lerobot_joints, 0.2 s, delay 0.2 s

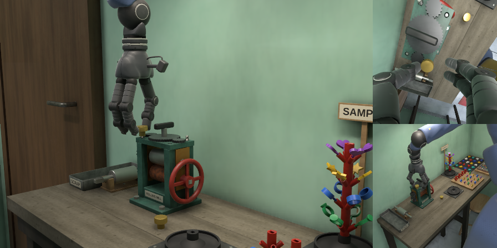R joints 138 14 -118 110 -60 38 -23, 647 46 1021, 0 1 -100, -88 -48 -1, 48, tips 0 -40 178, 15 31 178, -15 31 178. Torso joints 499. Camera 225 -844 1172, 53 83 -15, 84 -54 -1
{"j1.pos": 138.0, "j2.pos": 14.3, "j3.pos": -117.8, "j4.pos": 110.3, "j5.pos": -59.5, "j6.pos": 38.1, "j7.pos": -23.4, "grip.pos": 32, "thumb_x.pos": 0.0, "thumb_y.pos": -40.1, "thumb_z.pos": 178.2, "index_x.pos": 15.2, "index_y.pos": 30.6, "index_z.pos": 178.0, "middle_x.pos": -15.2, "middle_y.pos": 30.7, "middle_z.pos": 177.6, "t1.pos": 499.4}

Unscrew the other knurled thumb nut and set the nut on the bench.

{"j1.pos": 136.9, "j2.pos": 13.1, "j3.pos": -116.6, "j4.pos": 108.9, "j5.pos": -60.3, "j6.pos": 38.8, "j7.pos": -18.9, "grip.pos": 26, "thumb_x.pos": 0.0, "thumb_y.pos": -34.8, "thumb_z.pos": 176.6, "index_x.pos": 15.2, "index_y.pos": 26.1, "index_z.pos": 178.0, "middle_x.pos": -15.2, "middle_y.pos": 27.2, "middle_z.pos": 177.6, "t1.pos": 499.3}
